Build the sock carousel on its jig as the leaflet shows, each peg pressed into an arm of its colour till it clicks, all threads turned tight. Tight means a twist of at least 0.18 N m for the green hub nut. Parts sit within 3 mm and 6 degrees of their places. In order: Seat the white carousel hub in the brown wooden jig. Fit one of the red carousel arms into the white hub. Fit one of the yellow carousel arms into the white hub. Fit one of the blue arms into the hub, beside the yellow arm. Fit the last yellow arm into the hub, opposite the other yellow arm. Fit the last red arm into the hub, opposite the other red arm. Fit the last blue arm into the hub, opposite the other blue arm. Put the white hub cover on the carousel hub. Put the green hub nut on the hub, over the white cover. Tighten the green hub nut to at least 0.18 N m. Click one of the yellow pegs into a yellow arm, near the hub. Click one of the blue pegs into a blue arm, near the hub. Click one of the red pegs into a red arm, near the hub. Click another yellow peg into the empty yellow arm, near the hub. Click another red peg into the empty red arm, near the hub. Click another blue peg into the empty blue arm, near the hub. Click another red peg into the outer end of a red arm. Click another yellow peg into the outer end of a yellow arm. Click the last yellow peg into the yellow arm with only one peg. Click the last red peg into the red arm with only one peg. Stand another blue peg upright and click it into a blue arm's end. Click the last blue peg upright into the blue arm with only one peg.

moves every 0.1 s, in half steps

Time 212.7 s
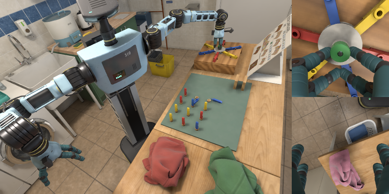C543 R400631314500600500581500559112t519434631i519566631m481566631r481434631e344599361 L609664536500600500471500404022t520519630i519481631m481495625r481505625e534597528

L496496502499510498500i502541472
Li502541472
L498496501500504500500i502541472
Li502541472
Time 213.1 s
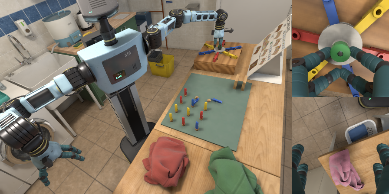C543 R400631314500600500581500559112t519434631i519566631m481566631r481434631e344599361 L609664536500600500469500405022t520519630i519481631m481495625r481505625e534597528

Li502541472
Li502541472
Lt499479490i502534481m500519487r500481487
Lt499493498i501513496m500507497r500493497
Lt500501500i500499500m500499500r500501500
Lt500503500i500497500m500497500r500503500
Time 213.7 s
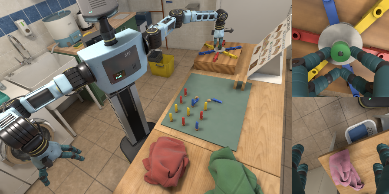C543 R400631314500600500581500559112t519434631i519566631m481566631r481434631e344599361 L609664536500600500469500405024t520520630i519480631m481494626r481506626e534597528

Lt500504500i500495500m500496500r500504500
Lt499508500i500493500m500486503r500514503
Lt499506501m500484504r500516504
Lt499502501i500497500m500486504r500515504
